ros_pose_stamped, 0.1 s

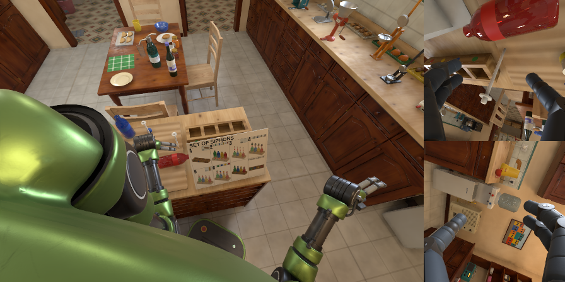R 514 -436 300, 64 -73 -24, 42 7 90, 80, tips 0 -49 146, 12 48 147, -12 48 147. L 380 452 169, 52 -15 -84, -17 95 -28, 89, tips 0 54 146, 12 -53 147, -12 -52 147. Base. Camera 94 31 934, 47 24 -85, 45 -89 0
right_pose: {position: {x: 0.5142, y: -0.4364, z: 0.2996}, orientation: {x: 0.673, y: 0.410, z: 0.109, w: 0.606}}
right_gripper: {position: 0.0796}
right_thumb: {thumb_x: 0.0000, thumb_y: -0.0487, thumb_z: 0.1458}
right_index: {index_x: 0.0115, index_y: 0.0480, index_z: 0.1470}
right_middle: {middle_x: -0.0115, middle_y: 0.0480, middle_z: 0.1469}
left_pose: {position: {x: 0.3800, y: 0.4524, z: 0.1686}, orientation: {x: -0.119, y: 0.952, z: -0.113, w: 0.258}}
left_gripper: {position: 0.0891}
left_thumb: {thumb_x: 0.0000, thumb_y: 0.0537, thumb_z: 0.1455}
left_index: {index_x: 0.0115, index_y: -0.0526, index_z: 0.1468}
left_middle: {middle_x: -0.0115, middle_y: -0.0523, middle_z: 0.1470}
base: {forward: 0.0000, left: 0.0000, turn_left: 0.000}

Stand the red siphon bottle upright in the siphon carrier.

right_pose: {position: {x: 0.5140, y: -0.4362, z: 0.2998}, orientation: {x: 0.673, y: 0.410, z: 0.108, w: 0.607}}
right_gripper: {position: 0.0797}
right_thumb: {thumb_x: 0.0000, thumb_y: -0.0481, thumb_z: 0.1457}
right_index: {index_x: 0.0115, index_y: 0.0489, index_z: 0.1468}
right_middle: {middle_x: -0.0115, middle_y: 0.0489, middle_z: 0.1468}
left_pose: {position: {x: 0.3768, y: 0.4410, z: 0.1594}, orientation: {x: -0.021, y: 0.972, z: -0.101, w: 0.209}}
left_gripper: {position: 0.0896}
left_thumb: {thumb_x: 0.0000, thumb_y: 0.0540, thumb_z: 0.1458}
left_index: {index_x: 0.0115, index_y: -0.0525, index_z: 0.1466}
left_middle: {middle_x: -0.0115, middle_y: -0.0527, middle_z: 0.1470}
